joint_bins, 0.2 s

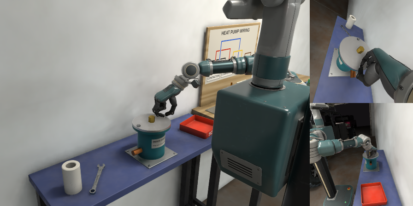R joints 96 63 -101 109 105 -46 -23, 507 -137 930, 2 4 -100, 46 89 4, 2, tips 18 34 105, 18 58 108, 7 45 63, -10 41 57, -21 41 51. Torso joints 643. Camera -198 606 1407, 66 -65 -38, -69 -72 2

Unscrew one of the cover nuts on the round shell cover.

124 113 135 98 176 90 39 0 128 128 128 128 128 128 128 128 128 128 128 128 128 128 128 125
